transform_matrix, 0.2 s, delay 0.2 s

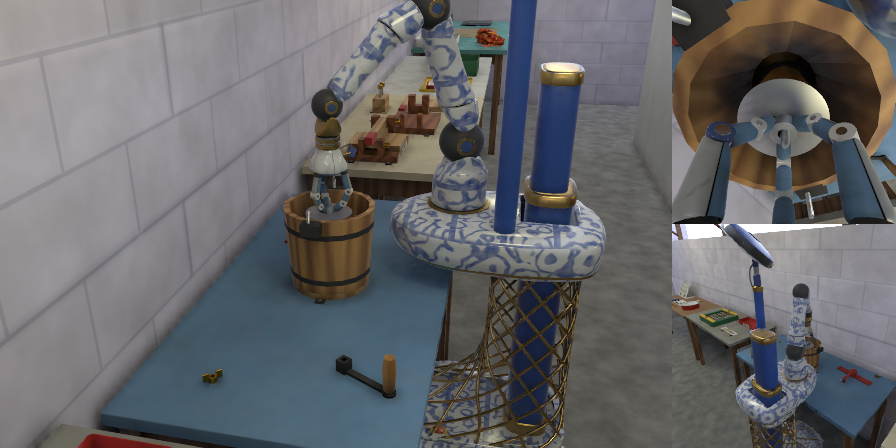R 364 174 213, 0 1 -100, -56 83 0, 23, tips 0 -20 145, 16 10 145, -18 10 146. Base. Camera -32 1632 814, 23 -89 -40, -97 -24 -2
matrix: -0.829 -0.559 0.004 0.364 -0.559 0.829 0.006 0.174 -0.007 0.003 -1.000 0.213; gripper: 0.023; thumb: 0.000 -0.020 0.145; index: 0.016 0.010 0.145; middle: -0.018 0.010 0.146
base: 0.000 0.000 0.000

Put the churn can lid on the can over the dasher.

matrix: -0.829 -0.559 0.005 0.364 -0.559 0.829 0.006 0.174 -0.008 0.003 -1.000 0.210; gripper: 0.029; thumb: 0.000 -0.023 0.146; index: 0.019 0.012 0.146; middle: -0.021 0.012 0.146
